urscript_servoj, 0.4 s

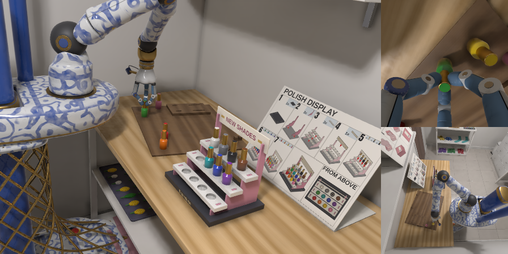R joints -148 -55 -121 131 -77 46 84, 381 111 78, 0 0 -100, 100 -1 0, 10, tips 0 -13 145, 12 7 145, -11 6 145. Torso joints 588. Base. Camera -201 -1143 626, 50 76 -42, 86 -51 10
servoj([-2.5859, -0.9565, -2.1044, 2.2843, -1.3435, 0.8029, 1.4696])
rq_move(237)
set_thumb([0.000, -0.013, 0.145])
set_index([0.012, 0.007, 0.145])
set_middle([-0.011, 0.006, 0.145])
set_torso([0.588])
set_base([0.000, 0.000, 0.0000])

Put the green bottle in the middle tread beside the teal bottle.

servoj([-2.3367, -0.8527, -1.9772, 2.3508, -1.2135, 0.8267, 1.2578])
rq_move(227)
set_thumb([0.000, 0.009, 0.132])
set_index([-0.016, -0.009, 0.124])
set_middle([0.017, -0.010, 0.123])
set_base([0.000, 0.000, -0.0002])
